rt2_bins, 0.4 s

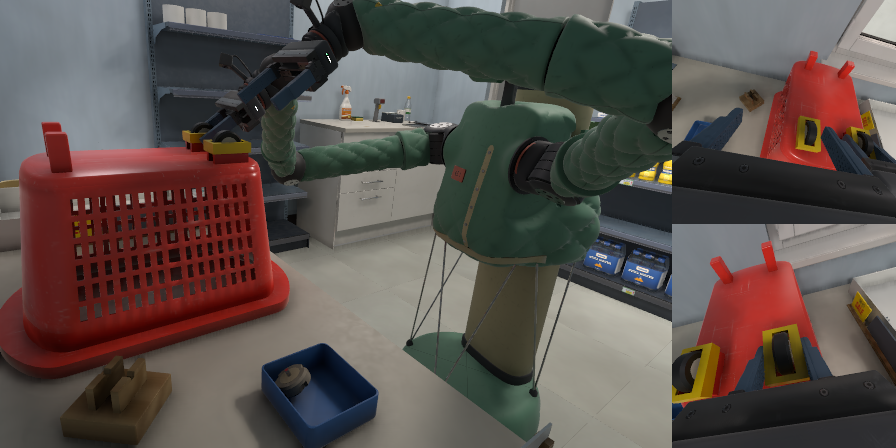R 916 78 296, 78 17 -60, 21 -98 0, 45. L 842 251 384, 77 17 -62, 21 -98 0, 110. Base. Camera 1005 909 411, -40 -86 -33, -91 40 7

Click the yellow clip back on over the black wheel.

0 127 128 126 127 128 128 173 128 128 128 128 128 128 1 128 128 128
